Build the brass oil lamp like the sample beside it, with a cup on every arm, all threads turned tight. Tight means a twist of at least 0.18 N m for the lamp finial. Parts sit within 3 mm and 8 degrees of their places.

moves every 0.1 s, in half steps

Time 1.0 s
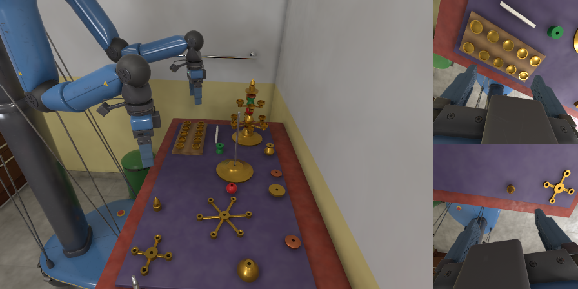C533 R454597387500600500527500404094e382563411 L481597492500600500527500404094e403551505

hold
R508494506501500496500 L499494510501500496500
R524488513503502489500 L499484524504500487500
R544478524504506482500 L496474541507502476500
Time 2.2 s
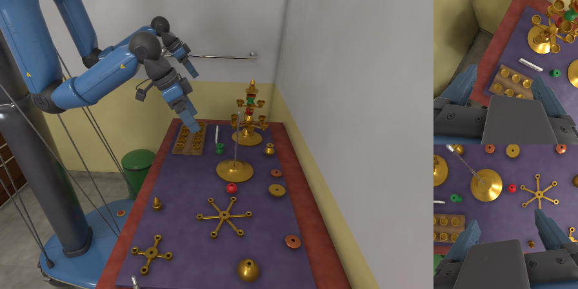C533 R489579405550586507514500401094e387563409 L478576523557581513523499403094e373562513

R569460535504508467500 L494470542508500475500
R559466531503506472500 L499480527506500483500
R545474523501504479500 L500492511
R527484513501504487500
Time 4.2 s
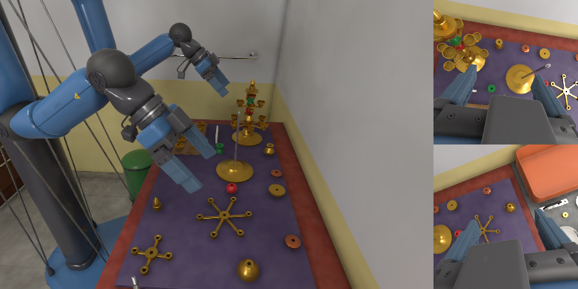C533 R495572337565575484475501403094e390563373 L512573454567574494490501400094e402562479

hold
hold
hold
hold
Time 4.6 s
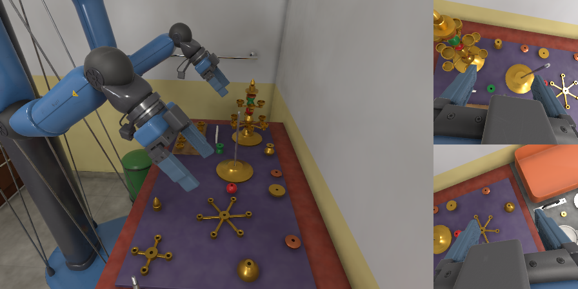C533 R495571339565574483475500403094e389563372 L512573456567574493490500401094e403562478

hold
hold
hold
hold
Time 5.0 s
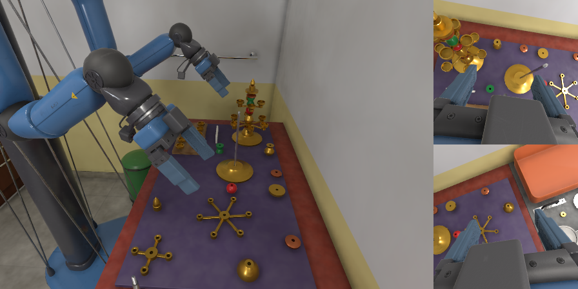C533 R495572337565575484475500403094e389563372 L512573455567574493490500401094e403562478

hold
hold
R499502501 L499502501
R499510499e500510500 L499510499e500510500
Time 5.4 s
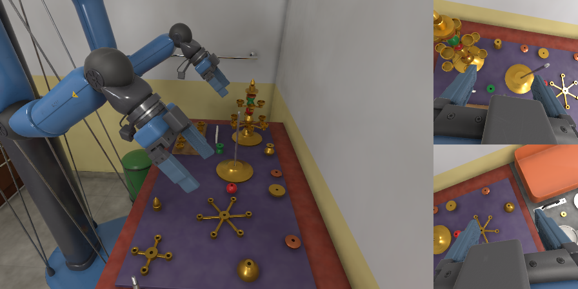C533 R495572338565574483475500403094e389563372 L512573456567574493490500401094e402562478

R500522497e501522499 L500520497e501522499
R501532499e501534499 L501530499e503534500
R500538500e500540500 L501540501e500540500
R501546501e497542500 L501548501e497542500
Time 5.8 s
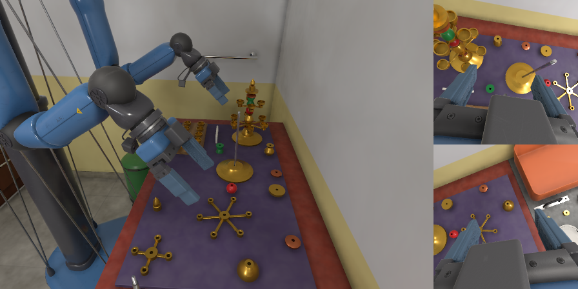C533 R495580337565575484475500403094e389569372 L512581455567574493490500401094e402569478

R501550501e496540501 L500550500e496540501
R499544501e497540500 L499544499e497540500
R497538500e500540500 L497538500e500540500
R499540499e500540500 L500538500e500540500
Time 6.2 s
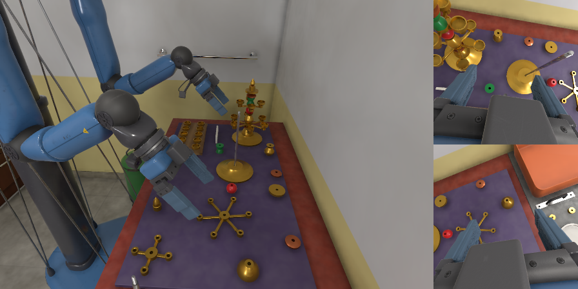C533 R495590338565575484475500403094e389578372 L512591455567574493490500401094e402578478

R500542500e500540500 L500540500e500540500
R500538500e501540499 L500538500e500540500
R500538500e501540499 L500540500e500540500
R500536500e501540499 L500538500e500540500
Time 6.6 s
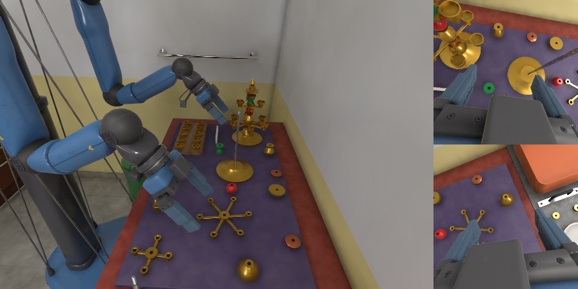C533 R495599338565575484475500403094e389587372 L512600455567574493490500401094e402587478

R500538500e500540500 L500538500e500540500
R500540500e500540500 L500538500e500540500
R500540500e500540500 L500540500e500540500
R500538500e501540499 L500538500e500540500
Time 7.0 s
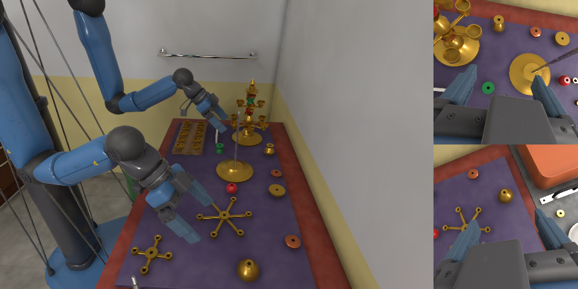C533 R495608338565575484475500403094e389596372 L512609455567574493490500401094e402596478

R500538500e500540500 L499538501e500540500
R500538500e500540500 L499538501e500540500
R500540500e500540500 L500540500e500540500
R500540500e500540500 L500540500e500540500
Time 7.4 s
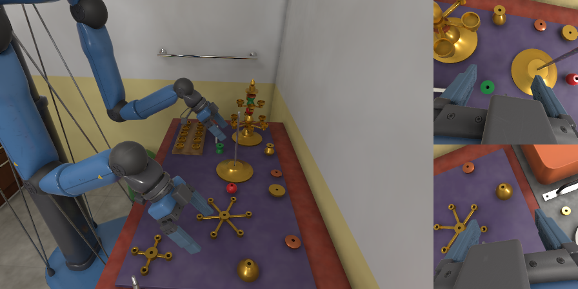C533 R495616338565575484475500403094e389605372 L512617455567574493490500401094e402605478

R500534500e501540499 L500534500e503540500
R500524500e506538497 L500524500e507538499
R500512500e504524499 L500512500e504524499
hold
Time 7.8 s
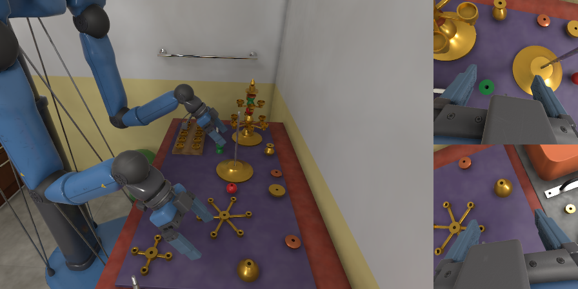C533 R495621338565574483475500403094e390613372 L512622455567574493490500401094e403612478

hold
hold
hold
hold
R517506497500498500478 L523494500500494503464
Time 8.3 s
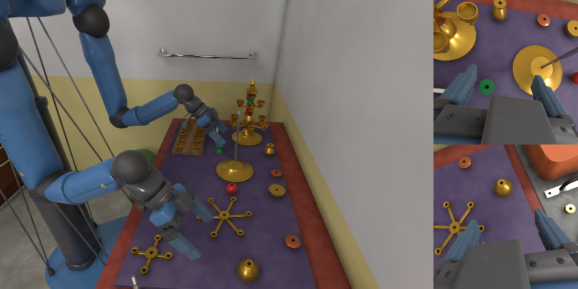C533 R495621338565574484475500403094e389613372 L512622455567574493490500401094e403612478

R537514492500496500500 L551486500500486506500
R557520486500494500500 L576478500500480508500
R574526483500494500500 L593474500500474511500
R581528482500494500500 L602472500499472513500
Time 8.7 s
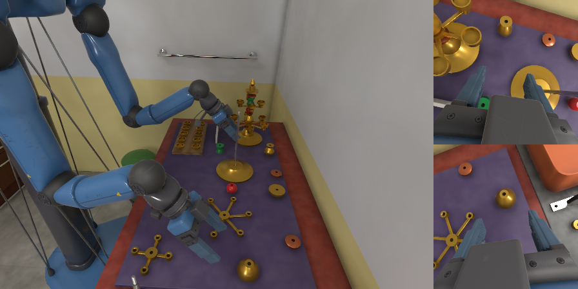C533 R504625335565574486478500402074e399612369 L524619456563578501502500400066e422608473

R576526483500492500500 L600474501499472513500
R561518484500494500500 L600486504499472513500
R542512489499496499500 L599504509497472511500
R521506496 L586536513497472511500
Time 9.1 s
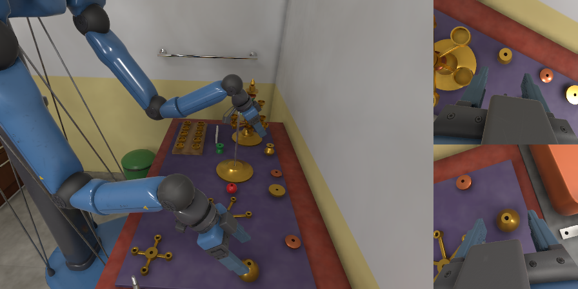C533 R520630332566575489483500401072e410609364 L547615456553584513523500403058e447594467

L569562516497472511500
L541566513496476510500
L518556510494480506500
L504534507
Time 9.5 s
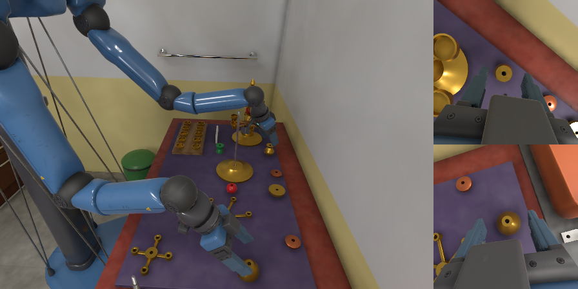C533 R521630331566574489483500401072e410609364 L561629459542588521544500410058e458584465

L500510503500498500500
hold
R500500500
hold
hold
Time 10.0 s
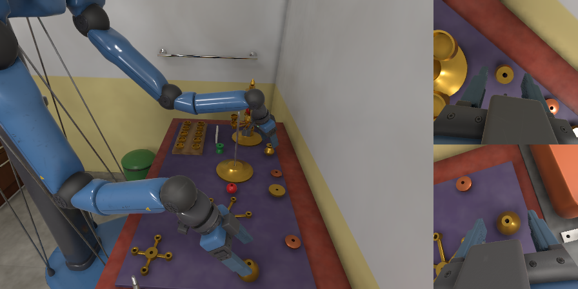C533 R521630331566574489483500401072e410609364 L561630459542588521545500411058e459584465

L506524503
L510548504
L508554506
L507548504
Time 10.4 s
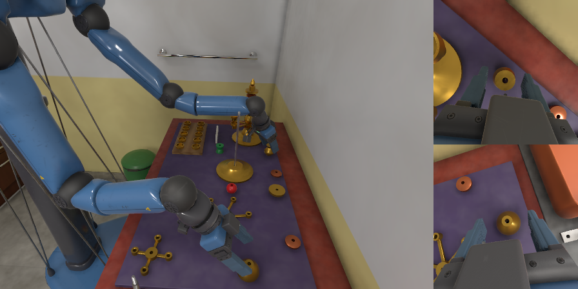C533 R521630331566574489483500401072e410609364 L562638460542588521545500411058e460582466

L506530503
L503512500499500499460
L500504500500500500460
L499504501500500500460
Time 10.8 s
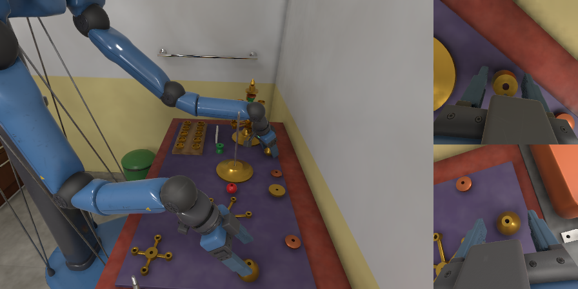C533 R521630331566574489483500401072e410609364 L563643461542588521545500411058e461581466

hold
L500500500500500500460
L500500500500500500460
L500500500500500500490
L500500500500500500490
L500500500500500500490
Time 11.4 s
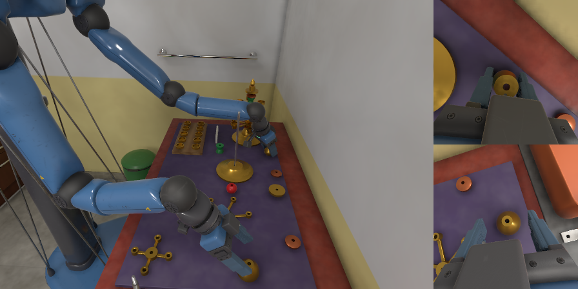C533 R521630331566574489483500401072e410609364 L563643461542588521545500411042e461581466

hold
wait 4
L496476499
L492454497
L472442492500504500500
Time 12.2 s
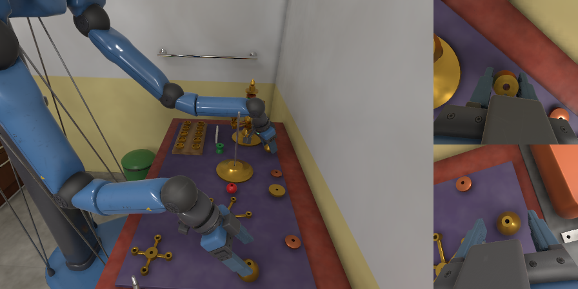C533 R521631331566574489483500401072e410609364 L562637460542588520544500410042e460583466

L443442483500512500500
L419450479501518499500
L407458474501524499500
L401464472500526500500
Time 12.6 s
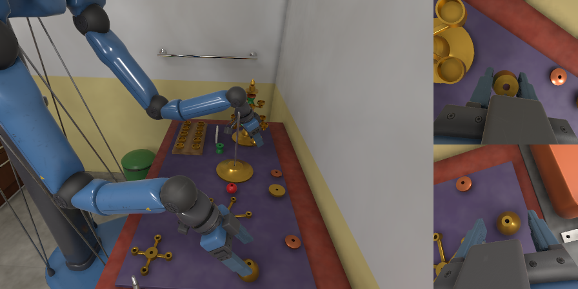C533 R521630331566574489483500401072e410609364 L544627455545588514530500405042e445596467

L401468472500526500500
L401474472501526501500
L398480472501524501500
L397494473500506500500
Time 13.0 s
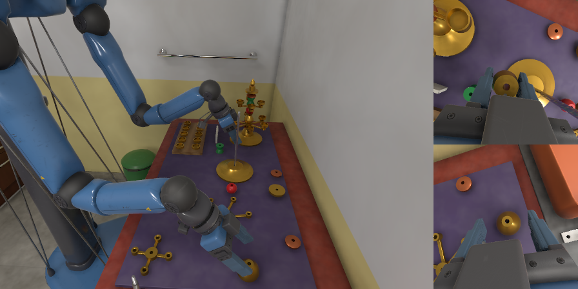C533 R521631331566574489483500401072e410609364 L524622450547588507514500401042e429605469

L398510474500484500500
L402532476500470500500
L410548477500468500500
L410548474499478501500
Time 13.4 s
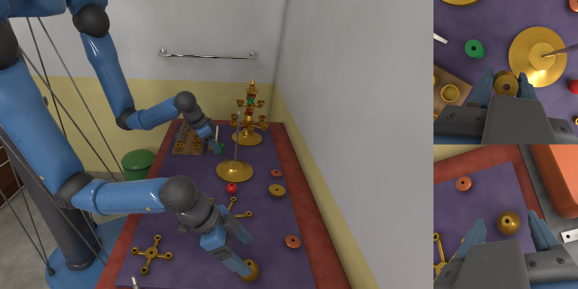C533 R521631331566574489483500401072e410609364 L501630444545588516533500406042e413610470

L408538473499490501500
L421526477
L442516484
L469508491
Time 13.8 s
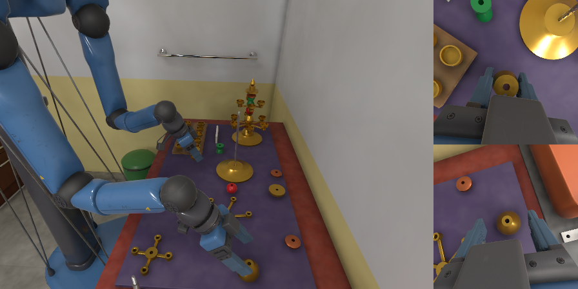C533 R521630331566574489483500401072e410609364 L485635439544588516535500406042e401612475

hold
hold
L501498499
hold
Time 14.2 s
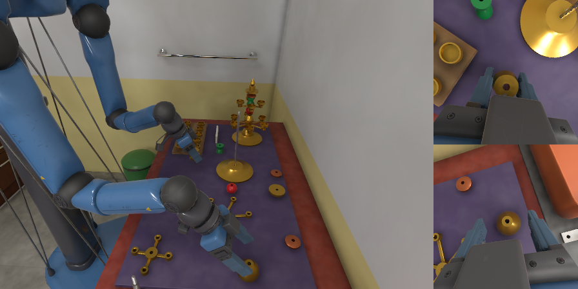C533 R521631331566574489483500401072e410609364 L485636439544588516535500406042e400612476

hold
L499496499
L497496497
hold
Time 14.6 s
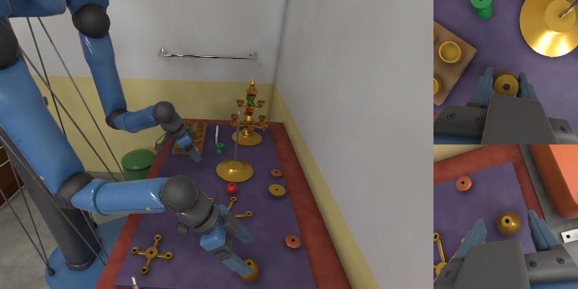C533 R521630331566574489483500401072e410609364 L485636439544588516535500406042e400612475

hold
hold
R507522499 L500510503
R514546497 L500522503
R516552499500498500500 L500528503
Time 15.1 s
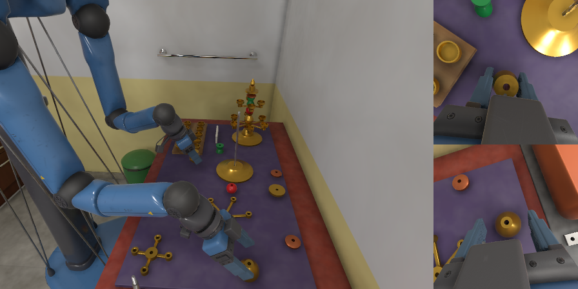C533 R523636331566574489483500401072e411609364 L485638439544588516535500406042e400612476

R513546499 L499526501
R507530499 L499516501
R503514500500500500460 L499508501500500500510
R500504500500500500460 L497504500
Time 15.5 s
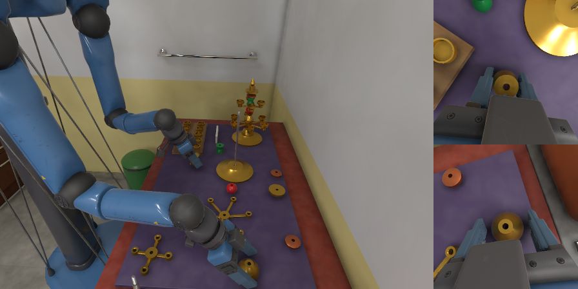C533 R525643331566574489484500401072e412609364 L485643440544588516535500406042e398613477

R500502500500500500460 L499502499
R500500500500500500460
R500500500500500500460
R500500500500500500490
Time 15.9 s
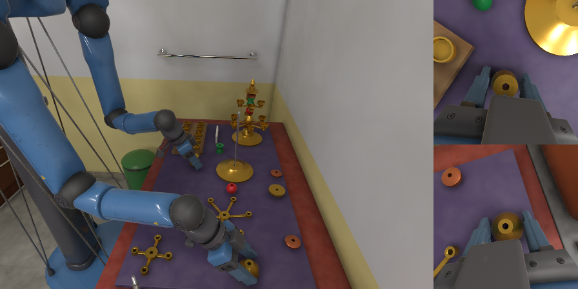C533 R525643331566574489484500401056e412609364 L485643439544588516535500406052e398613477

R500500500500500500490
R500500500500500500490
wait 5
R499478501 L489478497
R500456506 L480456497501502499500
R500438523 L484440510503506494500
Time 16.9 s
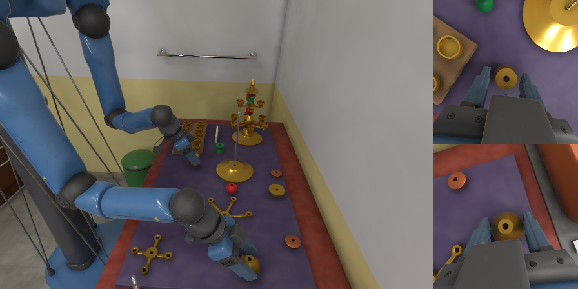C533 R525639331566575489484500401056e412609364 L483638439544588516534500406052e398613477

R496432544501498499500 L490434533504510487500
R494432565501496499500 L484446561506514480500
R494434579499492499500 L475462582508514475500
R494436588499492499500 L472474576508508475500
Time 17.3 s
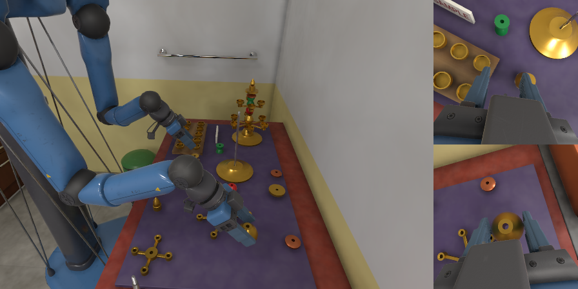C533 R524624347566574492488500401056e412609367 L478626453559579515525500403052e387612486

R494436588500492500500 L476484558506504480500
R496438586500492500500 L487492530503502489500
R496440586501492499500
R497440588501490499500 L501500499501500499500
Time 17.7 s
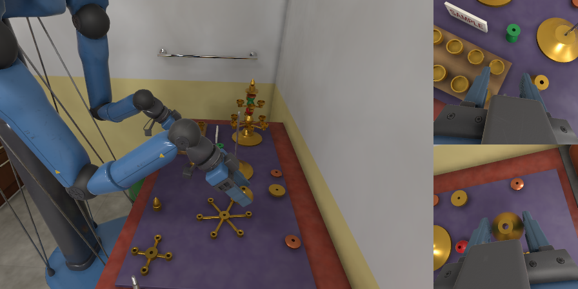C533 R523611366567574496494500400056e415608371 L476625458565574516524500403052e378610492

R497440588500490500500
R494438588500492500500
R493436589500492500500
R494438588500492500500
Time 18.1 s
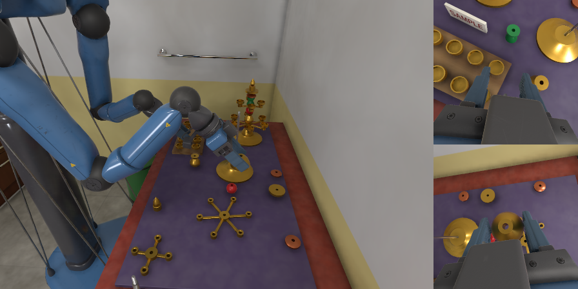C533 R522598385566575500500500400056e421606377 L476625458565574516524501403052e378610492

R494438588501492499500
R494440588501492499500
R496442586500492500500
R497442588500490500500
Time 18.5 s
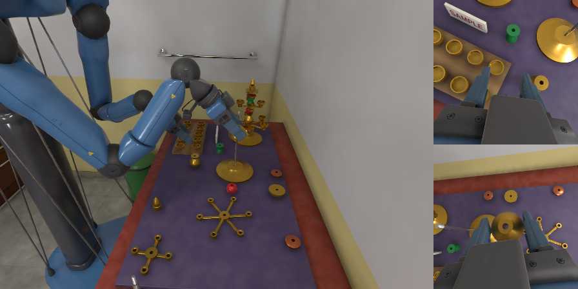C533 R521585405566575504506500400056e430601385 L476625458565574516524501403052e378610492

R499446592500490500500
R504454595500486500500
R508462593501478499500
R511478579501478499500
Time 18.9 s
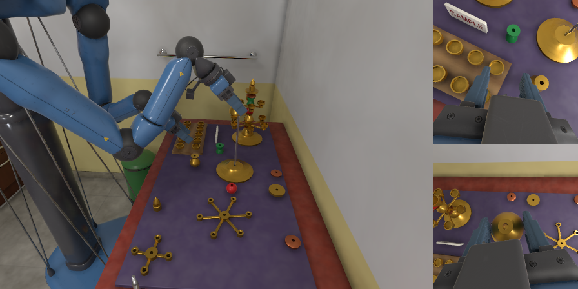C533 R522576425565575513519500402056e437594396 L476625458565574516524501403052e378610492

R513492558501482499500
R507498530500488500500
hold
R499498499
